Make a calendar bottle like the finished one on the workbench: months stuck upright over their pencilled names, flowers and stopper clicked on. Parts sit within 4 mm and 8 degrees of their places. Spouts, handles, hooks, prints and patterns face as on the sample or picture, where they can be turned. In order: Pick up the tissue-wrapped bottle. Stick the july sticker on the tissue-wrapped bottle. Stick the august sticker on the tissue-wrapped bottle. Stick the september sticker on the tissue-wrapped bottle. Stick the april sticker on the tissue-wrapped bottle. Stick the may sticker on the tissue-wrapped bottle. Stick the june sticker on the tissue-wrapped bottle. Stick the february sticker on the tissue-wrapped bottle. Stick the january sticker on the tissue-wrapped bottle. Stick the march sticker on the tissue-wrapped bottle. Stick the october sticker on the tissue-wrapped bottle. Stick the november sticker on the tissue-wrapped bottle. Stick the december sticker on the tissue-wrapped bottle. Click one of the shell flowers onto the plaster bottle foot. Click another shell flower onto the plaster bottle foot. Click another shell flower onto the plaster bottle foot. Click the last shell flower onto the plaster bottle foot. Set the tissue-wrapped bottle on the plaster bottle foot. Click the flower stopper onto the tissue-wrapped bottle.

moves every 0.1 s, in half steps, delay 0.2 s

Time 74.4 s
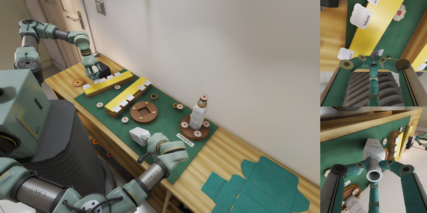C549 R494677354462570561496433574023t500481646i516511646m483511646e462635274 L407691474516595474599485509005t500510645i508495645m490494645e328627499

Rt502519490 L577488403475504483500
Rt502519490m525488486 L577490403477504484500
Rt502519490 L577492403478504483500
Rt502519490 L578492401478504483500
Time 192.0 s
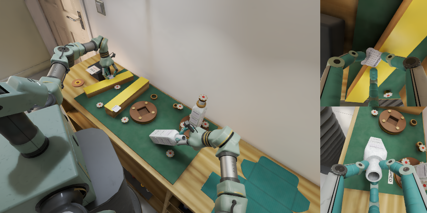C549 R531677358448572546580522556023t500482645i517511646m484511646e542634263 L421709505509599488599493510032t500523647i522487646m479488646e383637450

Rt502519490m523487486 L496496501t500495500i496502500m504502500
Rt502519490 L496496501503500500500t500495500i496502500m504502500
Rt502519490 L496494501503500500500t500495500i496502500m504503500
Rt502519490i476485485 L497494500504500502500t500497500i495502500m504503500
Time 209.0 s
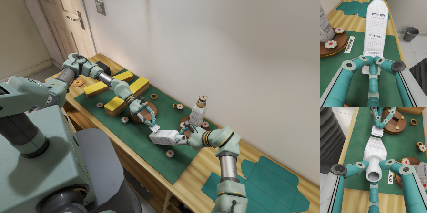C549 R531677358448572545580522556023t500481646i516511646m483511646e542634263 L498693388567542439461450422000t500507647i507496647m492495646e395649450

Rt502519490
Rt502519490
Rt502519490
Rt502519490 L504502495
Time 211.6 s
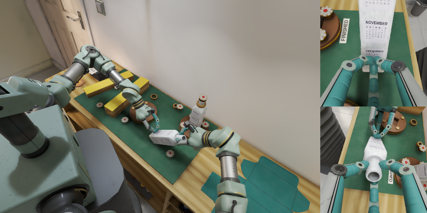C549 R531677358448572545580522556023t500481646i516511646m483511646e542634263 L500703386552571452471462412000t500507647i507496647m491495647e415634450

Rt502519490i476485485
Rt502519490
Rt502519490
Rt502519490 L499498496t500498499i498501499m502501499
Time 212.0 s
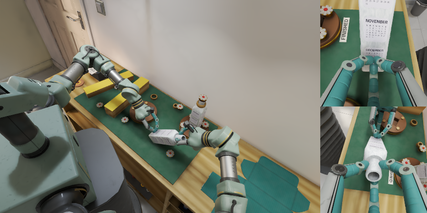C549 R531677358448572545580522556023t500481646i517511646m484511646e542634263 L500703387552571452471462412001t500507647i507496647m491495647e414634450

Rt502519490 L504500492502502499500t500501500i501500500m499500500
Rt502519490 L503506493t500502500i502499500m499499500
Rt502519490i476485484 L496512498t500503500i503499500m498499500
Rt502519490 L489518505t500504500i503498500m497498500
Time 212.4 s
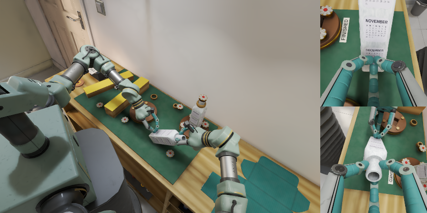C549 R531677358448572546580522556023t500482645i516511646m483511646e542634263 L500703386552571452470462412003t500508647i508496647m490494647e415634449

Rt502519490i477485485 L481524511t500511500i508495500m492496499
Rt502519490 L472524520500500500500t500518500i514491500m486491499
Rt502519490i476485485 L467518526496498498500t500518500i514490501m485490500e463508507
Rt502519490i476485484 L470494526493500490500t500510499i508494500m495497500e451502507
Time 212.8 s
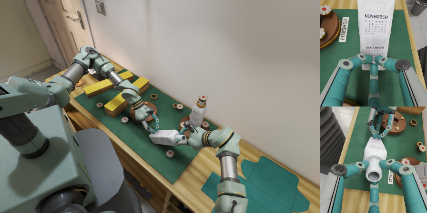C549 R531677357448572546580522556023t500482645i517511646m484511646e542634263 L498707388552571452470462412020t500518647i515492646m484491646e413636450

Rt502519490 L468482528489500488500t500499500i501499500m501501500
Rt502519490i476485485 L472480520489500488500i497502500
Rt502519490 Lt500496500
Rt502519490 L494492502t500498500
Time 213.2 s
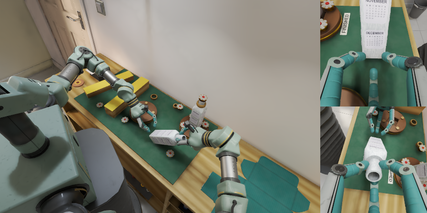C549 R531677358448572546580522556023t500482645i517511646m484511646e542634263 L493705393556565448468459415033t500525646i522487646m479488646e402637451

Rt502519490
Rt502519490
Rt502519490
Rt502519490 L489494513503496508500t500496500i496502500m503502500
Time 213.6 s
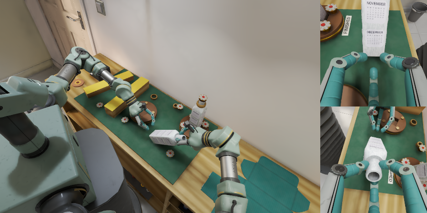C549 R531677358448572546580522556023t500482645i517511646m484511646e542634263 L493705393557563447467459415030t500523646i520488646m480488646e401638451

Rt502519490m524487486 L474488536505488521500
Rt502519490 L456480566506482533500t500496500i496502500m503502500
Rt502519490 L444476586507480537500t500496500i496503500m503502500
R487488506495498493500t502519490 L436476599507480534500t500496500i496503500m503502500
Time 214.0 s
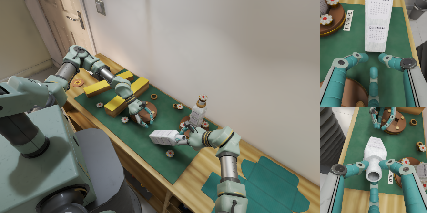C549 R531677358448572546580522556023t500481646i517511646m483511646e542634263 L489703399553570452476458413023t500519646i516490646m482490646e397634451

R471472521487498485500t502519490i476485484 L433474603508482531500t500496500i496503500m503502500
R453456538478498476500t502519490 L433474606509482530500t500496500i496502500m504502500e447472494
R440450547474500470500t502519490 L433476606508482529500t500496500i496502500e454476494
R437452552472500468500t502519490 L433476606510482527500t500496500i496502500m504502500e458482493
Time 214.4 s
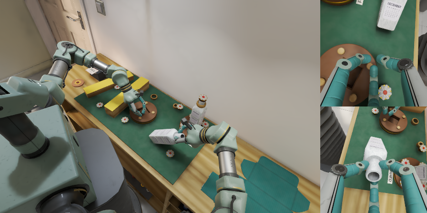C549 R527673361453579540581520556023t500481646i516511646m483511646e542628268 L477700418543582461495459409013t500514646i512493647m486492646e385630451

R432456553471500466500t502519490 L433476606508482526500t500496500i496503500m504502500e465488493
R432462556471500466500t502519490 L433478606510482525500t500496500i495503500m504502500e468490493
R429468555471500466500t502519490 L433478603510480525500t500496500i495503500m504502500
R430474557472500468500t502519490 L433478603513480525500t500495500m504502500
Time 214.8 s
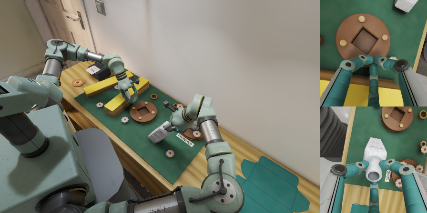C549 R516667370471592525584512553023t500481646i517511646m484511646e537612285 L465696438533589469512464408003t500509646i507496647m490494646e377627449

R428480558472500468500t502519490i475485484 L433480603513480525500m504502500
R433484555475500468500t502519490 L435482605513480525500m505503500
R439488548478500472500t502519490i475485483 L435484605515478524500t500495497i493504496m505503497
R466476524483508480500t502519490 L432490605515476524500t500494497m505503496
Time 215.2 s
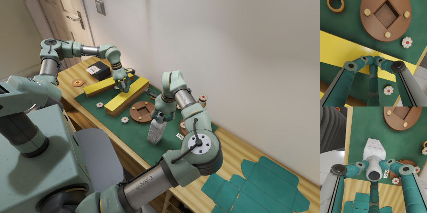C549 R504664381490599508586504551023t500481646i517511646m484512646e525599307 L453694457523595479528473408000t500507648i507496648m493495648e373626448

R501454494490522490500t502519490 L433494603517476524500i493505496
R544440462498536497500t502519490 L437512598518474526500i493505496m505503497
R575446437502544499500t502519490 L445534588521472527500e529510509
R594462421500546500500t502519490i475486484 L457556564519476523500
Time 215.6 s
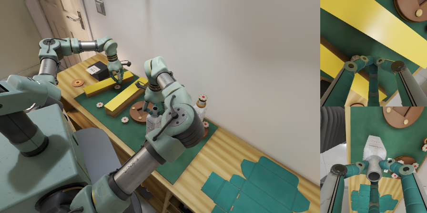C549 R503658382500600500591500541023t500482645i517511646m484512646e518592312 L441694477511599490545487412000t500506647i506496648m493496647e373625448

R599472418500544500500t502519490 L475568537513484515500i494504496
R599478418500542500500t502519490 L490558514t500495497
R596480417500540500500t502519490
R598480416500538500500t502519490m524486485 L498508497
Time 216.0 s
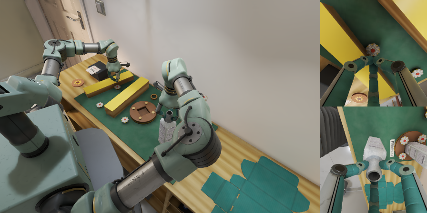C549 R520653369500600501599500515023t500482645i517511646m484512646e524590297 L435705486500600499555499417000t500506647i506496648m493496647e377629449

R599480415500538500500t502519490i475485484 Lt500496498
R599482415500538500500t502519490i475485483
R600486417500538500500t502519490
R599486418500536500500t502519490 Li494503497
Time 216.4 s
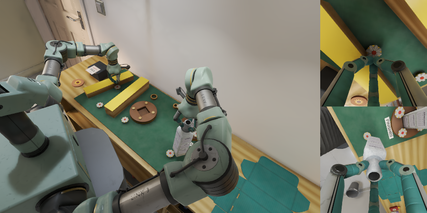C549 R538650354499600501600501491023t500482645i516511646m483511646e529589283 L435706486500600500555500417000t500507647i506496648m493496647e377629449

R600486417499536498500t502519490
R599484418499538498500t502519490
R600484417499540498500t502519490 Lt500496498
R599486418500542500500t502519490
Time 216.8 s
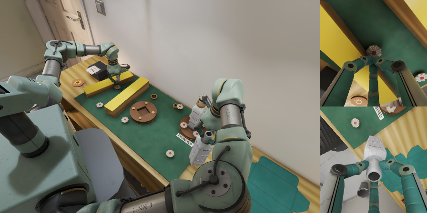C549 R556648340500600501595501469023t500482645i516511646m483511646e531590273 L435706486500600500555500417000t500507647i506495648m493496647e377629449

R599486418500544500500t502519490
R589488425500546500500t502519490 Lt500497498
R573490436499546498500t502519490
R548492457499536498500t502519490i475485484
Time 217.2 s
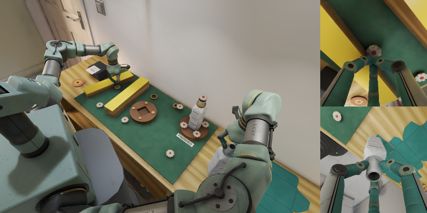C549 R574647326499600501583501444023t500481646i516511646m483511646e532592268 L435706486500600500555500417000t500507647i506495648m493496647e377629449

R521492478t502519490
Rt502519490
Rt502519490
Rt502519490 Li495503497
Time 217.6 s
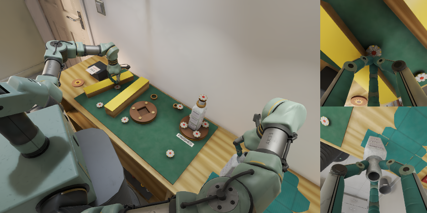C549 R581646321500600500573501432023t500481646i516511646m483511646e533593268 L435706486500600500555500417000t500507647i506496648m493496647e377629449

Rt502519490
Rt502519490 L498510497
Rt502519490 L498532497501500502500
R498496497t502519490 L495546496
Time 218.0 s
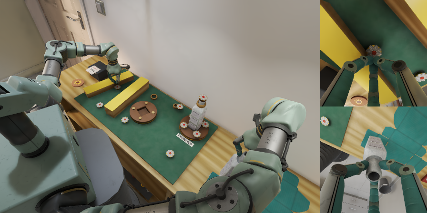C549 R581646321500600500573500432023t500481645i516511646m483511646e533593268 L435707486500600500555500417000t500507647i506496648m493496647e377629449

Rt502519490 L498546497
Rt502519490 L498530497i495502497
Rt502519490 L500514497
Rt502519490 L498504494
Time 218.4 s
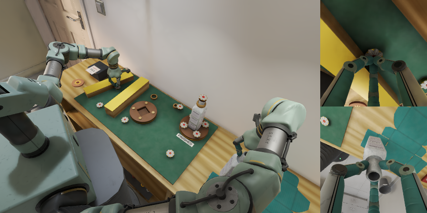C549 R581646321500600500573500432023t500481645i516511646m483511646e533593268 L435715486499600500555500417000t500507647i505496647m493496647e379631450

Rt502519490 L497502492
Rt502519490 L499502488500500500500t500496498i495503497
Rt502519490 L500504483i494504497
Rt502519490 L503502476t500495498
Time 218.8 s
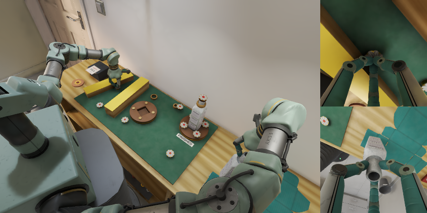C549 R581646321500600500573500432023t500481645i516511646m483511646e533593268 L435715486500600501556501417000t500507647i506495647m493496647e378632450

Rt502519490 L503502476i494504498
Rt502519491 L503502476
Rt502519491 L503502476i494505497
Rt502519490 L501504477t500494498
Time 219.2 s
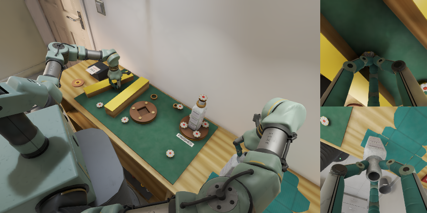C549 R581646321500600500573500432023t500481646i516511646m483511646e533593268 L436715482500600501556501417000t500507647i505495647m493496647e377632449

Rt502519490 L499504481
Rt502519490 L498504487
Rt502519490
Rt502519490 L496496498
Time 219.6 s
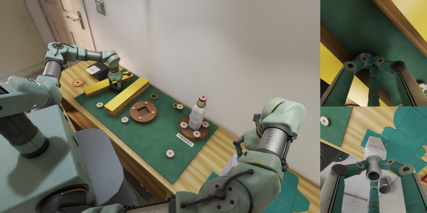C549 R581646321500600500573500432023t500481646i516511646m483511646e533593268 L437715479500600501555501417000t500507647i505496647m492496647e377632449

Rt502519490 L494486502
Rt502519490 L493474505t500498498i498503498m502501498
Rt502519490 L495460503t500512500i509496500m492495500
Rt502519490 L497454500t500524500i521489500m481489500
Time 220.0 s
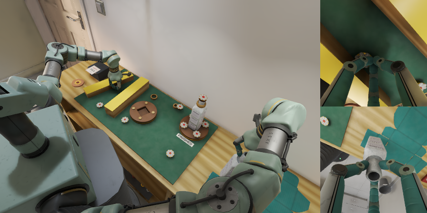C549 R581646321500600500573500432023t500481646i516511646m483511646e533593268 L436713480500600500556500417000t500507647i506495647m492496647e376631449

Rt502519490 L499458496t500525500i523487500m479488501
Rt502519490 L499470496m484491500
Rt502519490 Lt500507499
Rt502519490
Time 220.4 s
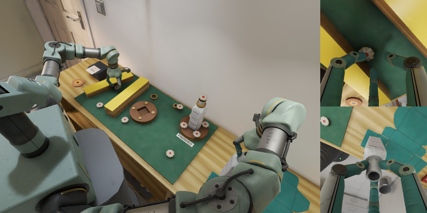C549 R580646321500600500573500432023t500481646i516511646m483511646e533593268 L436707480500600500555500417047t500532647i527484647m473485647e375630449

Rt502519490 Lm499499500
Rt502519490
Rt502519490
Rt502519490 L500502500504498502500
Rt502519490 L500516507510496507500
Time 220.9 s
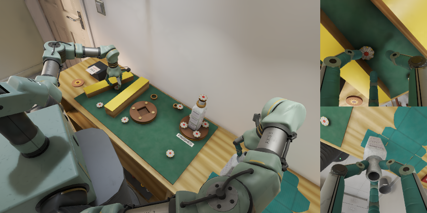C549 R581646321500600500573500432023t500481646i516511646m483511646e533593268 L436706480500600500555500417053t500534646i530482647m470483647e375630449

Rt502519490 L498532511515496511500
Rt502519490 L498544514518496512500
Rt502519490 L498546511514496510500
Rt502519490 L497538507e530502504
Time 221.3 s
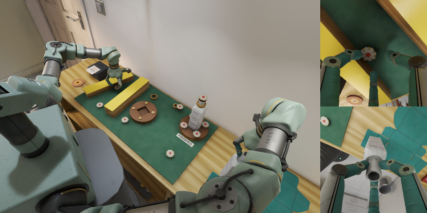C549 R581646321500600500573500432023t500481646i516511646m483511646e533593268 L436710482495600506557508418053t500534646i530482647m470483647e378630449

Rt502519490 L497524502504498502500
Rt502519490
Rt502519490
Rt502519490
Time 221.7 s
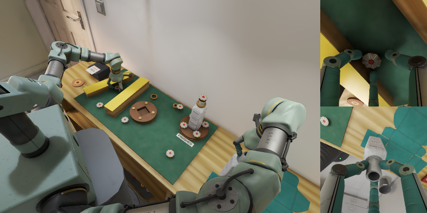C549 R581646321500600500573500432023t500481646i516511646m483511646e533593268 L436717483491599511558514420053t500534646i530483647m470483647e381631450

Rt502519490 Li498501499m501501500
Rt502519490 Lt500495500i495503500m504503500
Rt502519490
Rt502519490 Lt500495500i496502500m505502500
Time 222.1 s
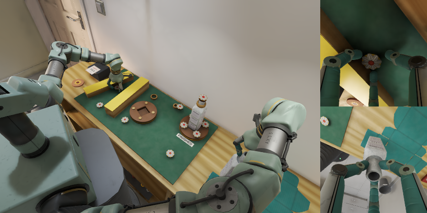C549 R581646321500600500573500432023t500481646i516511646m483511646e533593268 L436717483491599511558514420052t500534646i529483647m471483647e381631450

Rt502519490 Lt500496500i495503500m505502500
Rt502519490 Lt500496500i495503500m505502500
Rt502519490 Lt500496500i499500500m500500499
Rt502519490 Lt500499500i498501499m502501499
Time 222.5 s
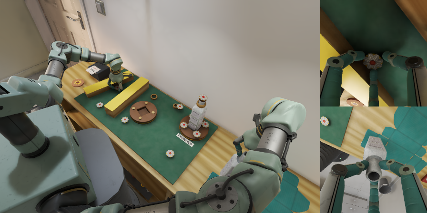C549 R581646321500600500573500432023t500481646i516511646m483511646e533593268 L436717484491599511558514420040t500528646i524486647m475486647e381631450

Rt502519490 Lt500497499i493504497m507504498
Rt502519490 Lt500496498i490505496m509505497
Rt502519490 Lt500495498i491504497
Rt502519490 L499492498
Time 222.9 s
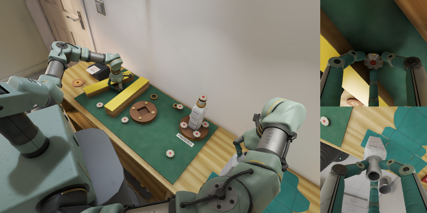C549 R581646321500600500573500432023t500481646i516511646m483511646e533593268 L436717484491599511558514420038t500526647i524487647m476487647e381631450

Rt502519490 L499486498
Rt502519490 L504474492
Rt502519490 L510462483
Rt502519490 L512440479
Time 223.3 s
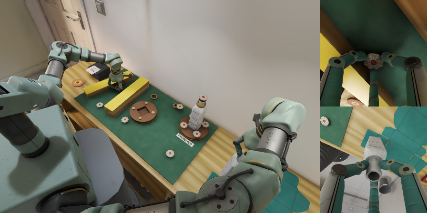C549 R581646321500600500573500432023t500481646i516511646m483511646e533593268 L436716484491599511558514420037t500526646i523487646m476487646e381630450

Rt502519490 L509416481500498500500
Rt502519490 L516404471500496500500
Rt502519490 L530404449500492500500
Rt502519490 L546424423500488500500
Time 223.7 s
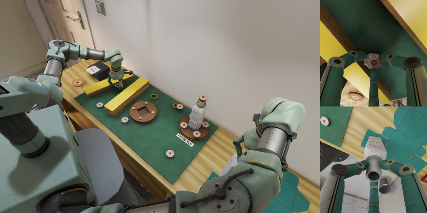C549 R581646321500600500573500432023t500481646i516511646m483511646e533593268 L438706481492599511559514420037t500526646i523487646m476487646e379627449

Rt502519490 L559450404500486500500
Rt502519490 L567476394500486500500
Rt502519490 L571490389500486500500
Rt502519490 L571498389500486500500
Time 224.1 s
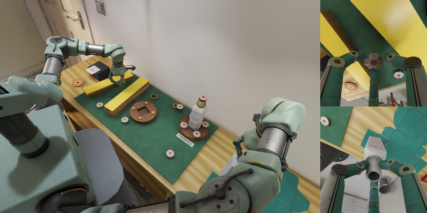C549 R580646321500600500573500432023t500481646i516511646m483511646e533593268 L446694468491599511564514424037t500526646i523487646m476487646e384623450

Rt502519490 L571504389500486500500m508503497
Rt502519490 L569512390498486501500e598492500
Rt502519490 L569520390497486500500e604498495
Rt502519490 L557532408499488498500
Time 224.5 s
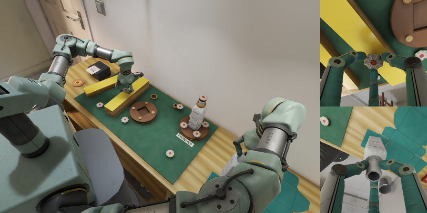C549 R581646321500600500573500432023t500481646i516511646m483511646e533593268 L459694448490599511570515430037t500526646i523487646m476487646e399621451

Rt502519490 L540548435499490498500
Rt502519490 L519544465
Rt502519490 L507526485499496498500
Rt502519490
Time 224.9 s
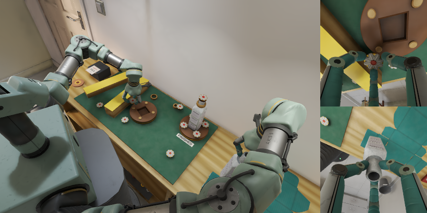C549 R581646321500600500573500432023t500481646i516511646m483511646e533593268 L469701433489599509575515435037t500526646i523487646m476487646e411623450

Rt502519490 L497498500
Rt502519490
Rt502519490
Rt502519490
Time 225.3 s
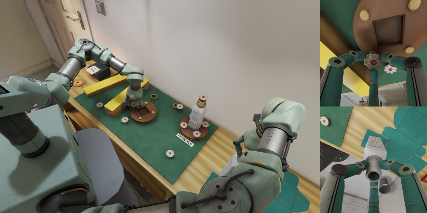C549 R581646321500600500573500432023t500481646i516511646m483511646e533593268 L470703433490599509576514436037t500526646i523487646m476487646e412624450

Rt502519490 Li492504498m508502498
Rt502519490 L498498501
Rt502519490
Rt502519490 L497498500
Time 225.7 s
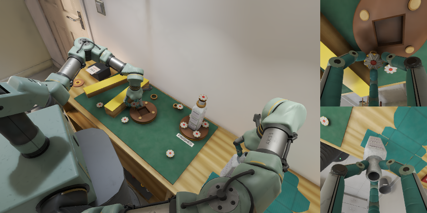C549 R581646321500600500573500432023t500481646i516511646m483511646e533593268 L470703433490599509576514436037t500526646i523487647m476486646e412624450

Rt502519490
Rt502519490
Rt502519490
Rt502519490 L496498501499500498500
Rt502519490 L491506504493500490500
Rt502519490 L486516505486498483500
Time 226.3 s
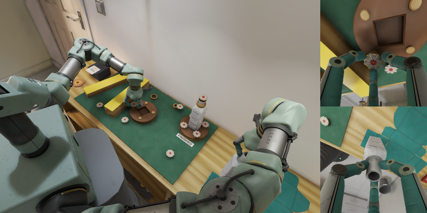C549 R581646321500600500573500432023t500481646i516511646m483511646e533593268 L470703433490599509576514436037t500526646i523487647m477486647e411624450

Rt502519490 L486520505
Rt502519490 L491520501
Rt502519490 L497518500498500497500
Rt502519490 L500516497
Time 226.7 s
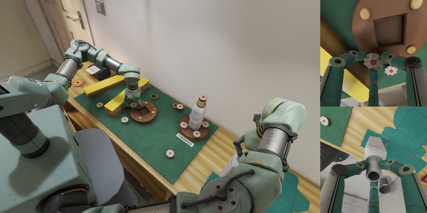C549 R580646321500600500573500432023t500481646i516511646m483511646e533593268 L468706434497600502577504436037t500526646i523487647m477486647e404628451

Rt502519490 L499512498
Rt502519490 L499508498
Rt502519490 Li491503497m507504498
Rt502519490
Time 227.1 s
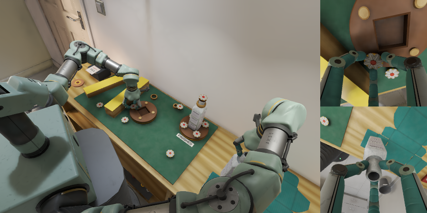C549 R581646321500600500573500432023t500481646i516511646m483511646e533593268 L468709434498600502577503436037t500526646i523487647m477486647e404630451

Rt502519490
Rt502519490
Rt502519490
Rt502519490 Lt500492497i488506495m513506495
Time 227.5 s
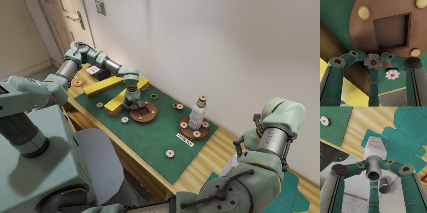C549 R581646321500600500573500432023t500481646i516511646m483511646e533593268 L468710434498600502577503436037t500526646i523487647m476487647e404630451

Rt502519490 L498500497t500482492i476513487m525513487
Rt502519490 L498502497t500472485i464520476m537519476
Rt502519490 L497506500t500471484i462521473m538520474
Rt502519490 L497510500
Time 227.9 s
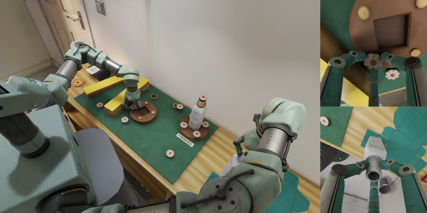C549 R581646321500600500573500432023t500481646i516511646m483511646e533593268 L468710434498600502577503436035t500525646i522487646m477487646e404630451

Rt502519490 L497514500
Rt502519490 L497518500
Rt502519490
Rt502519490
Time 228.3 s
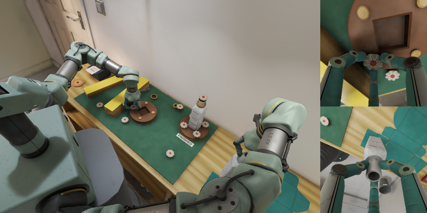C549 R581646320500600500573500432023t500481646i516511646m483511646e533593268 L468711434498600502577503436034t500524645i522488646m477487646e405631451

Rt502519490 L496504501
Rt502519490 L496496501
Rt502519490
Rt502519490
